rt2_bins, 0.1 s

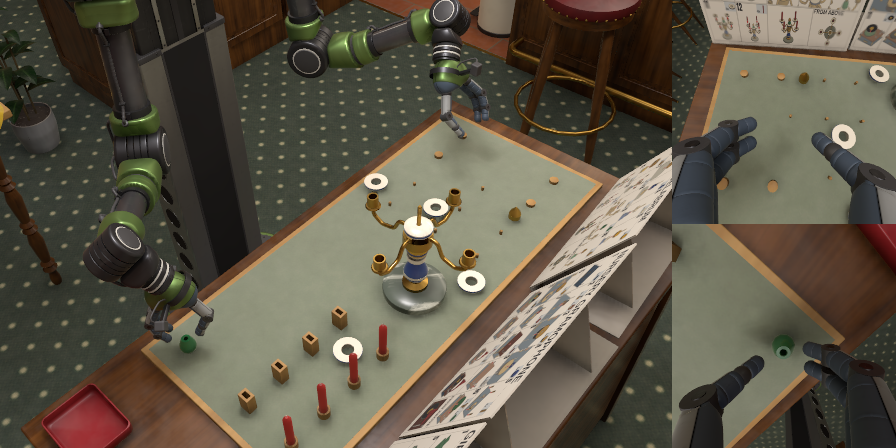R 432 -425 71, -1 -1 -100, -69 -72 1, 42, tips 0 -30 145, 12 29 147, -12 29 147. L 522 330 162, 58 0 -82, 0 -100 0, 59, tips 0 39 145, 12 -37 147, -12 -37 147. Base. Camera 1182 -725 1112, -50 48 -72, 72 70 -4

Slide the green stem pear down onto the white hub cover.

0 128 128 121 128 128 127 170 128 128 128 128 128 128 128 128 128 128 128 128 128 128 128 134 128 128 128 128 128 128 128 128 128 128 128 128
